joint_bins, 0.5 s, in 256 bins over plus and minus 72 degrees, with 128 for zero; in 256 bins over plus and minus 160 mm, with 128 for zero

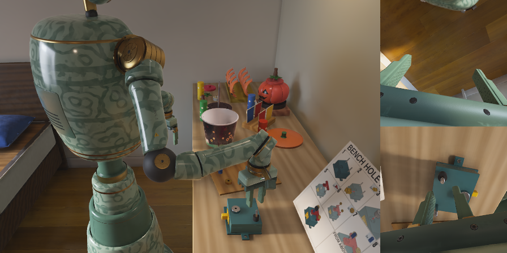R joints -30 33 43 103 84 -115 -55, 171 -573 117, 0 0 -100, -92 38 0, 32. L joints 13 -1 -38 86 45 -116 77, 346 40 31, 0 0 -100, 0 100 0, 110. Torso joints 446. Base. Camera -468 -922 773, 63 62 -48, 69 -72 -3

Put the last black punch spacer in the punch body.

139 125 95 153 122 114 173 75 128 128 128 128 128 128 128 255 128 128 128 128
